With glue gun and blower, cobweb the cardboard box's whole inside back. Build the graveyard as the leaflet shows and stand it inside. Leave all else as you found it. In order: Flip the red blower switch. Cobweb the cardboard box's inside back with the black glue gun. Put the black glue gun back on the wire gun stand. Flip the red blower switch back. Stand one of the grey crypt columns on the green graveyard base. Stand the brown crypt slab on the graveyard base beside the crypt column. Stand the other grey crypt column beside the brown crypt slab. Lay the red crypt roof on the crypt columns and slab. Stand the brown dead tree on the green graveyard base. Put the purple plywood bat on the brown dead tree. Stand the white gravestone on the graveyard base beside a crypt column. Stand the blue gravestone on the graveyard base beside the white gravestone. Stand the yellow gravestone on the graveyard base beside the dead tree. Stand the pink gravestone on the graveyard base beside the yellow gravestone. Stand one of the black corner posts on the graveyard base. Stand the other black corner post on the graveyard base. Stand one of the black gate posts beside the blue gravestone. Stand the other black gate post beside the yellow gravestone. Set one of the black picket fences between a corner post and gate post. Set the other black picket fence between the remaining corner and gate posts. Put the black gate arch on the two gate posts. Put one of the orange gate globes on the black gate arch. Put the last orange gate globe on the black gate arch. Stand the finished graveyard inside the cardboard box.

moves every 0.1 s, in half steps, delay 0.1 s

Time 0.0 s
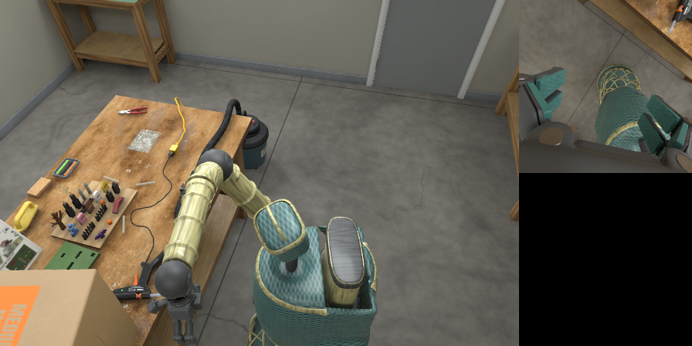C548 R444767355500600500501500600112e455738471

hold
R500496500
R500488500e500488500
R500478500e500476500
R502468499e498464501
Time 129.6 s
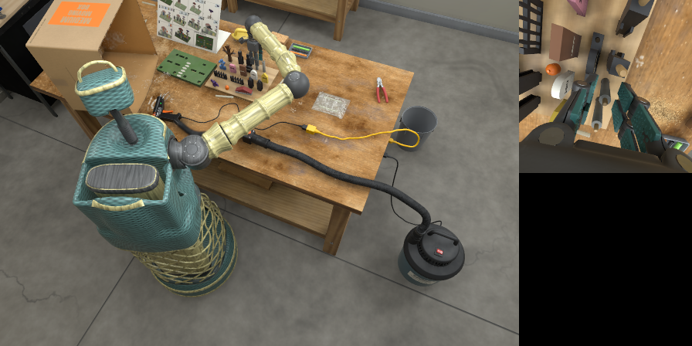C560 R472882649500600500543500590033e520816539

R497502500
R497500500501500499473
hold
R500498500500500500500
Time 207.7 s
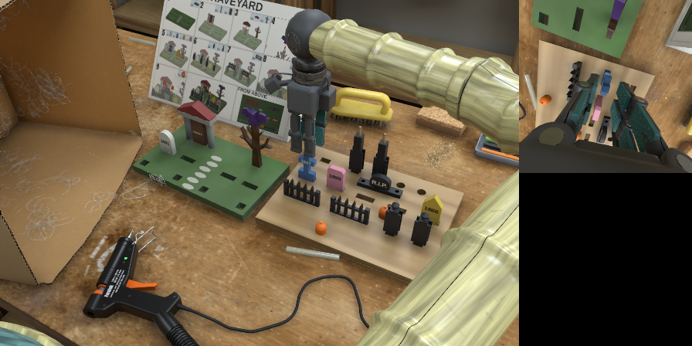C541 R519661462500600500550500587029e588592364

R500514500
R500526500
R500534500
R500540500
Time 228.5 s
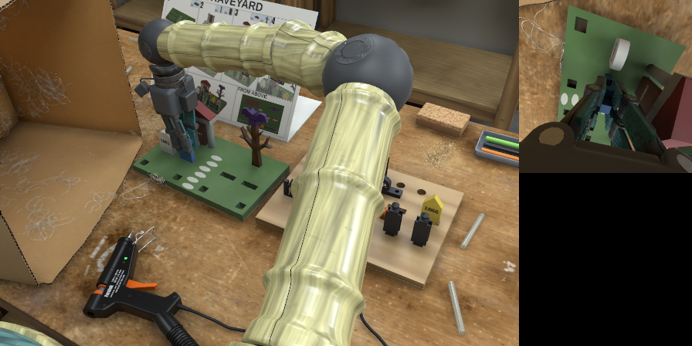C541 R454673479507600496555500584011e534589399

R500510500
R500510500
hold
hold
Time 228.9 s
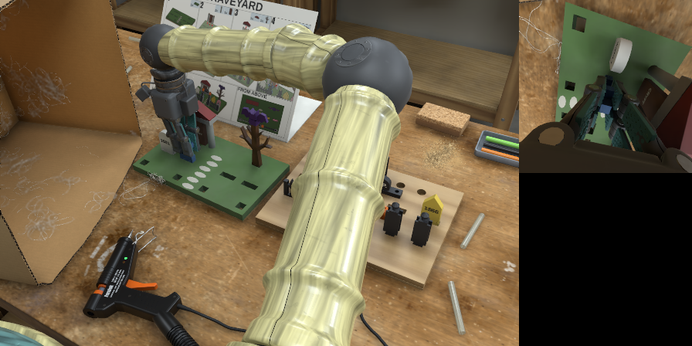C541 R454675479507600496555500584011e534590400

R500500500500500500515
hold
hold
R499500499
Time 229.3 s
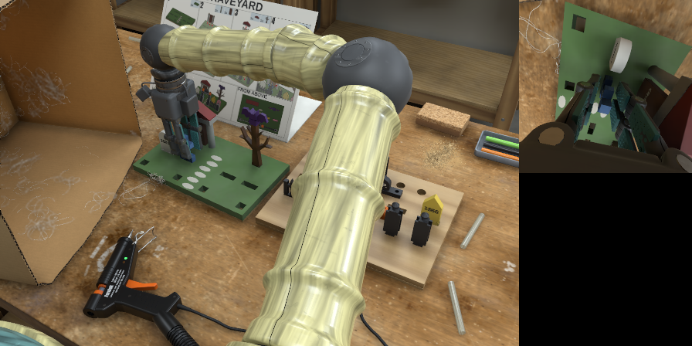C541 R454675479507600496555500584026e534590400

hold
hold
R500498500
R500490500
R500480500
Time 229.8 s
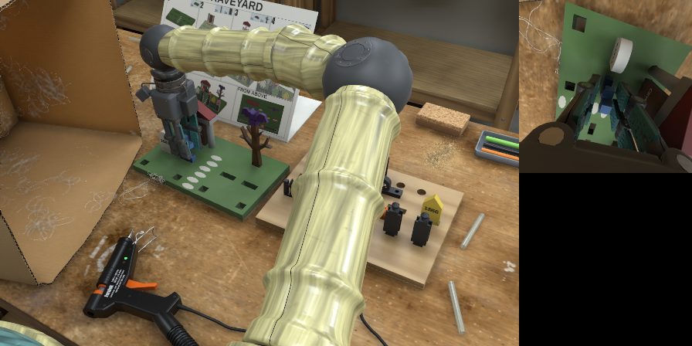C541 R454675479507600496555500584026e534590400

R500460500e500482494
R499440499e500474492
R499424499e498468490
R500412500e497464489
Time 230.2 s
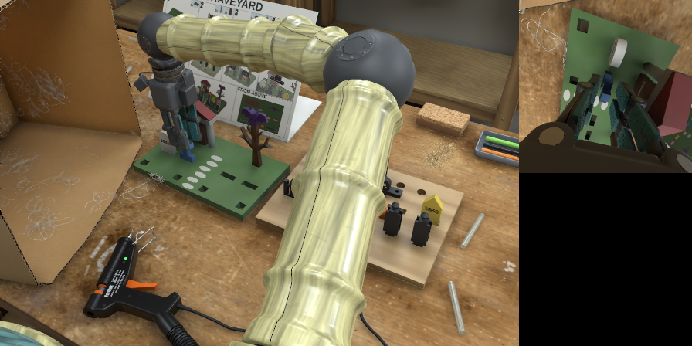C541 R454667479507600496555500584026e534586398

R500410500e495462487
R500410500e493460487
R507420496e503466486
R521432490e515470481
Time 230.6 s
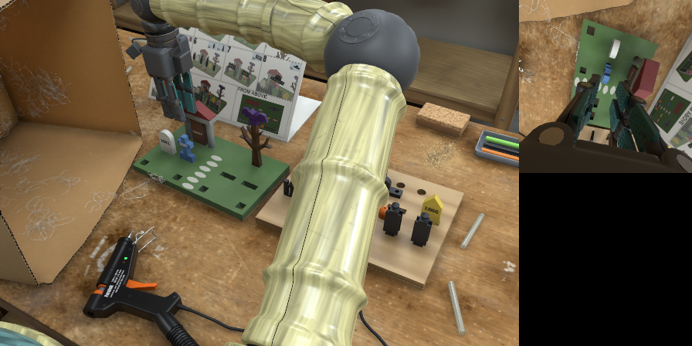C541 R454646479507600496555499584026e534576395

R546456481e540478475
R569476472501498501500e566486466
R587494464e584494459
R598506458e592502453
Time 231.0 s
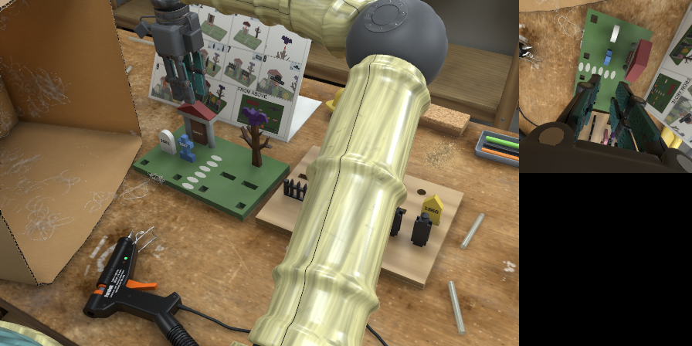C541 R463638475507600497554499584026e542573390

R601510458500498503500e594506448
R602512457e592510444
R604512455e588510440
R604512458500498500500e585512437
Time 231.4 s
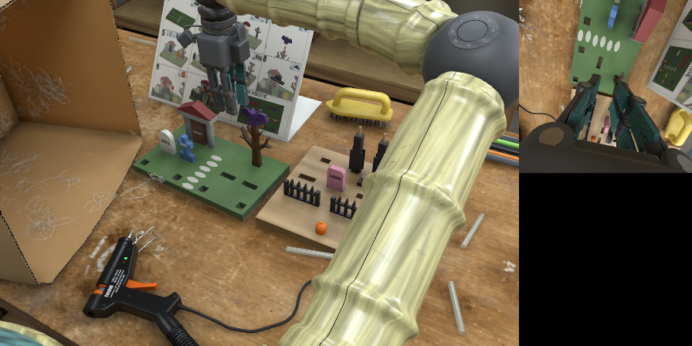C541 R485639466505600498553499585026e562574379

R601510458501498501500e582518437
R602510457500498503503e581520433
R602512457e573520432
R604512458e571522429
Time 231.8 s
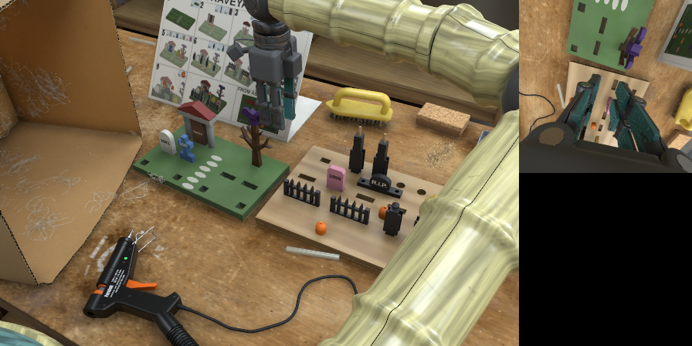C541 R507642457504600499552499585028e581577365

R602510457501500501500e566522428
R602510457501498501500e565528426
R602512457e559530427
R602512457499498501500e555530425
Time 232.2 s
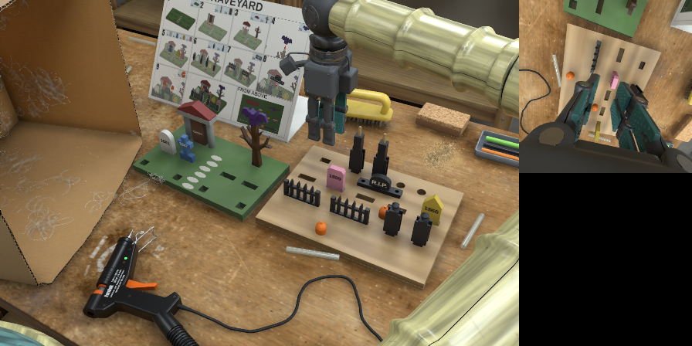C541 R530644448502600500551499586029e596583349

R601510458e552534425
R598510458501498501500
R591510460
R585508463
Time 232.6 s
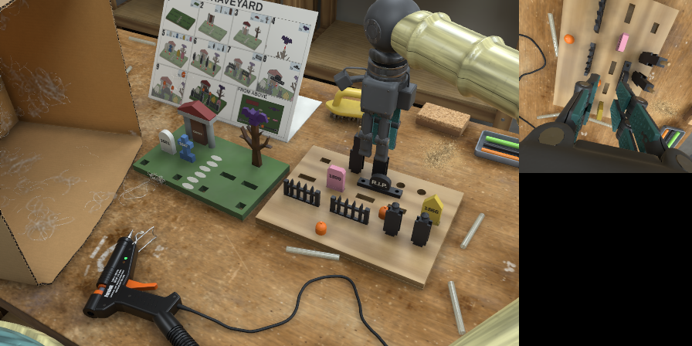C541 R555648438500600500550499587029e610591328

R574508469
R564506473e520526459
R552508478
R542512482
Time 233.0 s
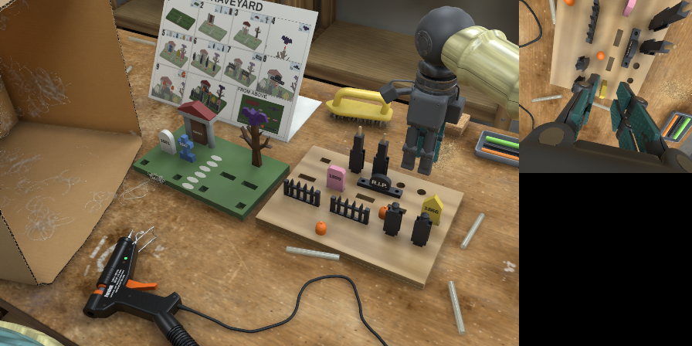C541 R569649432500600500550499587029e614595320

R529520487500500500500
R517530491
R507538496
R501542499
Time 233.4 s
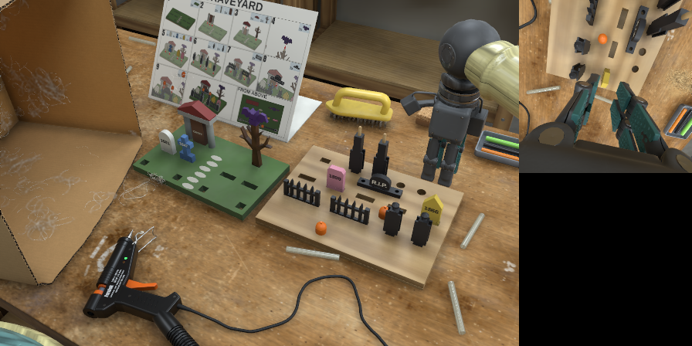C541 R577655429500600500550500587029e616600315

R500532500
R497520500
R497510500
hold
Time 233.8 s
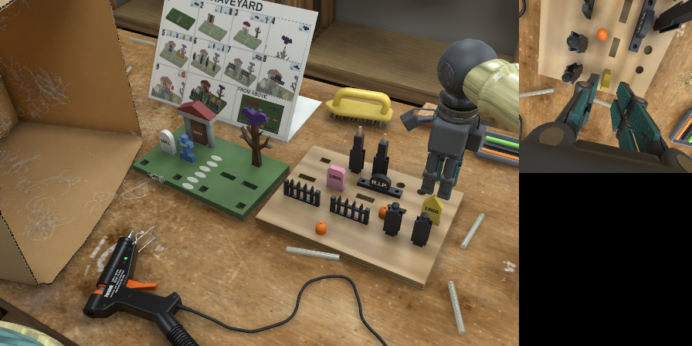C541 R577661429500600500550500587029e616601315

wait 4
R497498500
hold
hold
R497504500
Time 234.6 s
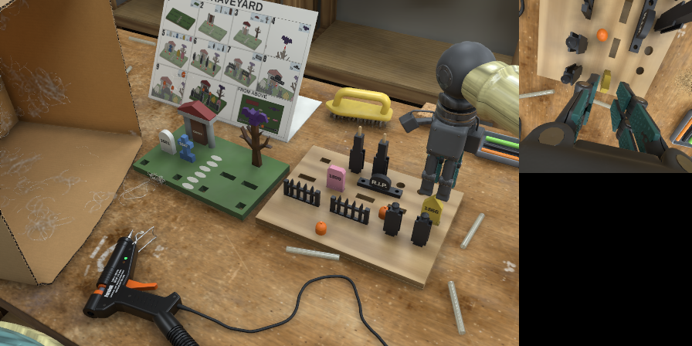C541 R577661429500600500550500587029e616601315

R497512500
R499526499
R500536500e502514504
R500540500e503520503
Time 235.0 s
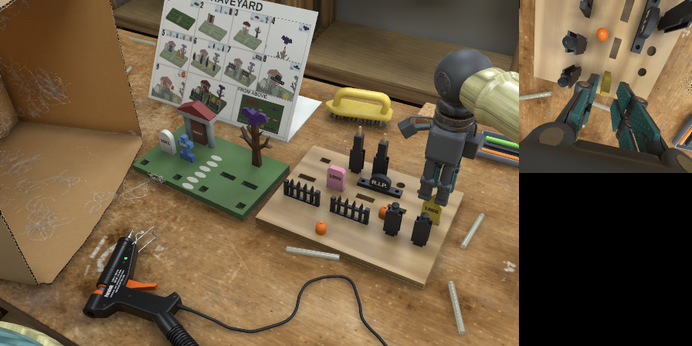C541 R577667429500600500550500587029e617602316

R499538499e503516500
R499532499
R497520500
hold
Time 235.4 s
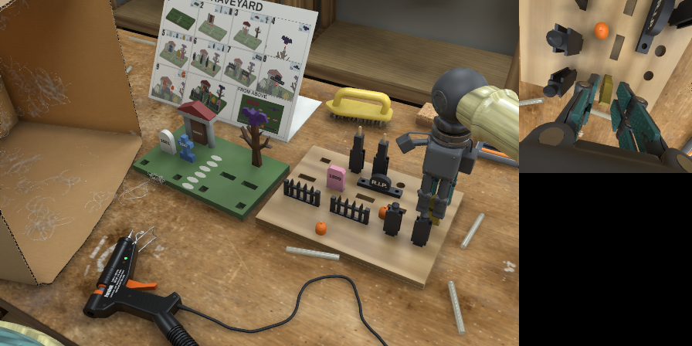C541 R577674429500600500550500587029e617605316

hold
R500498500500500500478
hold
hold
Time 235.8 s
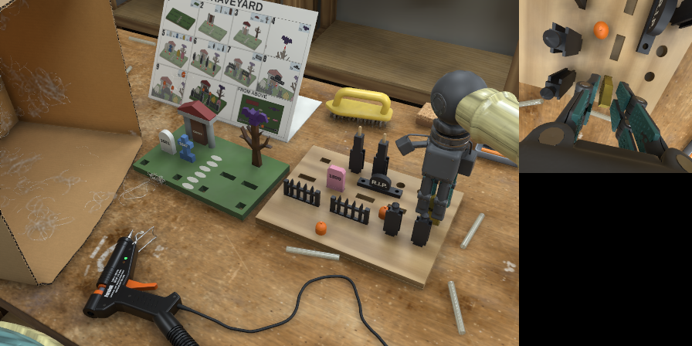C541 R577674429500600500550500587021e617605316

hold
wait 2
R497488500
R497474500
R499454499
